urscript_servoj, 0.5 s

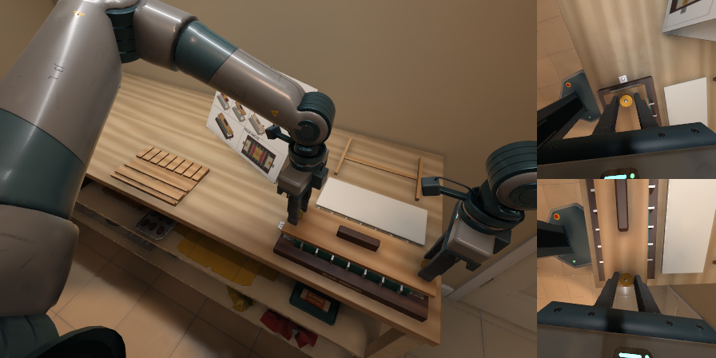R joints 87 52 -87 135 -92 91 -166, 439 -228 83, 0 0 -100, 93 -36 0, 36. L joints 110 21 -115 118 -81 66 164, 491 57 84, 0 0 -100, 96 -29 -1, 36. Torso joints 696. Base. Camera 133 22 563, 67 20 -72, 29 -96 0
servoj([1.5127, 0.9077, -1.5255, 2.3484, -1.5971, 1.5934, -2.9010]) # right
rq_move(183) # right
servoj([1.9148, 0.3720, -2.0130, 2.0633, -1.4178, 1.1541, 2.8591]) # left
rq_move(183) # left
set_torso([0.696])
set_base([0.000, 0.000, 0.0000])

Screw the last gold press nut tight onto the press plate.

servoj([1.5317, 0.9108, -1.5450, 2.3538, -1.5964, 1.5803, -2.3016]) # right
rq_move(255) # right
servoj([1.8929, 0.3794, -1.9820, 2.0642, -1.4292, 1.1885, 2.2711]) # left
rq_move(255) # left
set_torso([0.695])
set_base([0.000, 0.000, -0.0003])
